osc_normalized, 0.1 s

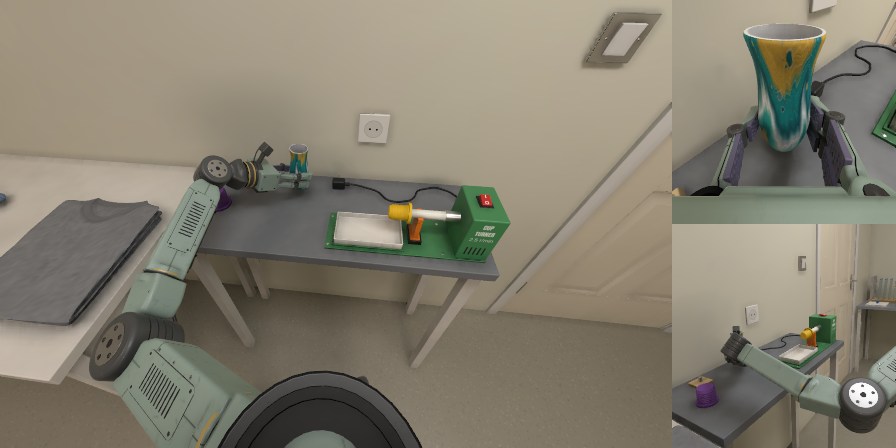R 888 8 64, 48 -78 -41, -86 -50 -5, 55. Base. Head -8 46. Camera 236 -11 523, 69 -10 -72, -14 -99 0

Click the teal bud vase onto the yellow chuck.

[-0.061, -0.029, 0.004, 0.129, -0.005, -0.019, 0.23, 0.000, 0.000, 0.000, 0.000, 0.000]
